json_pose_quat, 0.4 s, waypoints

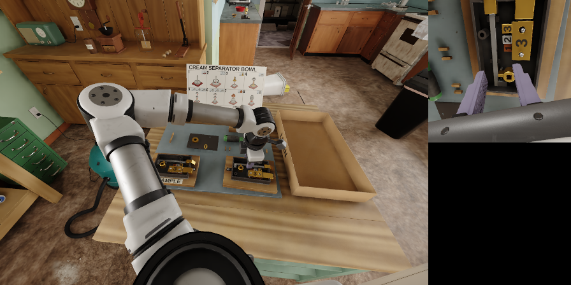R 600 -229 98, 14 -5 -99, -98 16 -15, 37. Base. Camera 248 -17 612, 67 -14 -73, -21 -98 0
{"arm": {"position": [0.600, -0.229, 0.098], "rotation": [0.040, -0.645, 0.761, -0.065], "gripper": 0.037}, "base": [0.000, 0.000, 0.000]}

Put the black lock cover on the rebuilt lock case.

{"arm": {"position": [0.673, -0.174, 0.104], "rotation": [0.070, -0.780, 0.587, -0.206], "gripper": 0.045}}
